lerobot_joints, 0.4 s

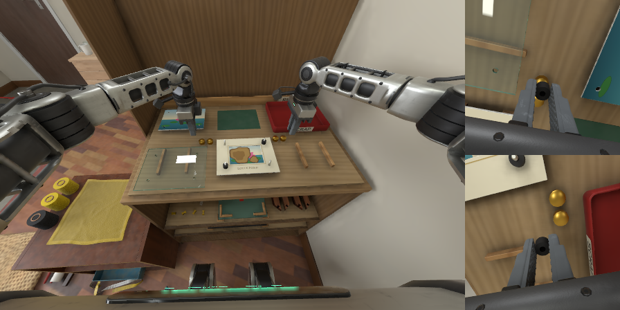R joints 82 34 -90 66 86 -83 -60, 557 -234 879, -1 0 -100, 100 3 -1, 17. L joints 78 19 -84 56 -100 86 -51, 572 141 867, -1 -1 -100, 100 4 -1, 17. Torso joints 404. Base. Camera 116 -1 1272, 63 -1 -78, -2 -100 0
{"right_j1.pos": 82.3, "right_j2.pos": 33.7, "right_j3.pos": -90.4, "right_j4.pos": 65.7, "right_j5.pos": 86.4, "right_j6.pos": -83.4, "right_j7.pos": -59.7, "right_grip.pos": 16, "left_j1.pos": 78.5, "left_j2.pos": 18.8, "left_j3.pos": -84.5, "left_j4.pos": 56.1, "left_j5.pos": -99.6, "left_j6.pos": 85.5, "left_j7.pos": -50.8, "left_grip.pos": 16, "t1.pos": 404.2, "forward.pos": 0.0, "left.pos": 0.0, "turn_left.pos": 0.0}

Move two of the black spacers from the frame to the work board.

{"right_j1.pos": 78.3, "right_j2.pos": 27.3, "right_j3.pos": -89.7, "right_j4.pos": 47.5, "right_j5.pos": 85.6, "right_j6.pos": -79.4, "right_j7.pos": -71.4, "right_grip.pos": 12, "left_j1.pos": 73.9, "left_j2.pos": 17.3, "left_j3.pos": -85.9, "left_j4.pos": 50.6, "left_j5.pos": -101.3, "left_j6.pos": 79.9, "left_j7.pos": -54.1, "left_grip.pos": 12, "t1.pos": 404.3, "forward.pos": 0.0, "left.pos": 0.0, "turn_left.pos": 0.0}
